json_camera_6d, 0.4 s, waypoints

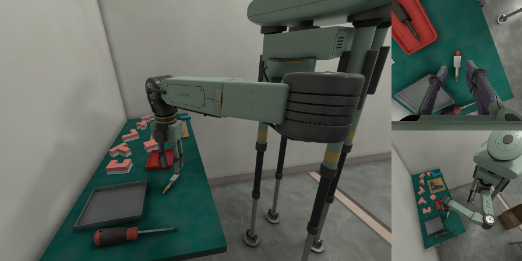R -81 108 591, 5 91 41, 92 12 -38, 40. Base. Camera 414, -7 -91 -41
{"arm": {"position": [-0.081, 0.108, 0.591], "rotation": [0.398, -0.394, 0.828, 0.916, 0.118, -0.384], "gripper": 0.040}, "base": [0.000, 0.000, 0.000]}

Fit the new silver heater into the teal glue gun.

{"arm": {"position": [-0.077, 0.118, 0.590], "rotation": [0.417, -0.400, 0.816, 0.906, 0.108, -0.410], "gripper": 0.040}, "base": [0.000, 0.000, 0.000]}
